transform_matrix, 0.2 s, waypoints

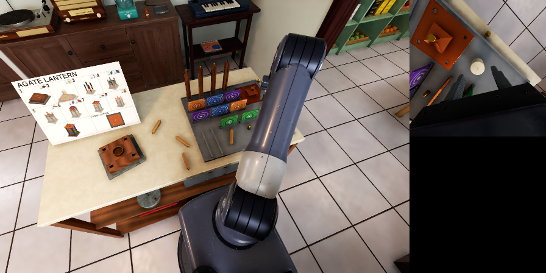R 525 -390 100, 6 -6 -100, -54 -84 2, 62. Base. Camera 8 129 757, 52 -18 -84, -33 -94 0
matrix: 0.837 -0.544 0.057 0.525 -0.541 -0.839 -0.060 -0.390 0.080 0.020 -0.997 0.100; gripper: 0.062
base: 0.000 0.000 0.000

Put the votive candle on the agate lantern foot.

matrix: 0.834 -0.549 0.065 0.528 -0.545 -0.836 -0.061 -0.391 0.088 0.015 -0.996 0.095
